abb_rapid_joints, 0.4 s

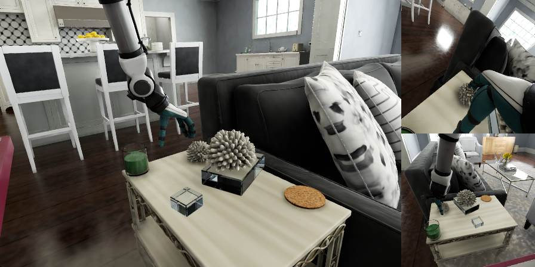R joints -40 51 1 106 -119 20 144, 789 289 99, 0 0 -100, 98 19 0, 96, tips 15 -12 123, 21 106 124, 4 106 125, -13 107 122. Camera 439 -381 373, 53 78 -33, 81 -58 -5
MoveAbsJ [-40.1,51.4,0.8,105.5,-118.7,20.4,144.4], vmax, fine, tool0;
g_MoveTo 96.0;
Set_thumb [15.0,-12.0,123.1];
Set_index [21.1,105.7,124.2];
Set_middle [4.0,106.3,125.3];
Set_ring [-12.5,106.7,121.6];

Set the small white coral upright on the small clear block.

MoveAbsJ [-38.4,52.1,-2.6,99.2,-116.2,13.0,136.5], vmax, fine, tool0;
